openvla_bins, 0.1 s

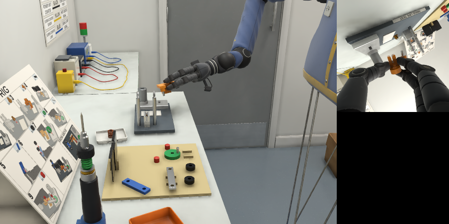R 3 -105 1340, -88 38 -29, 23 -20 -95, 10, tips 0 -17 175, 15 17 178, -15 14 176. Camera 520, -1 -93 -38

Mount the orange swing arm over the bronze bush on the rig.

127 124 134 98 142 121 0 128 128 128 128 128 128 128 128 128
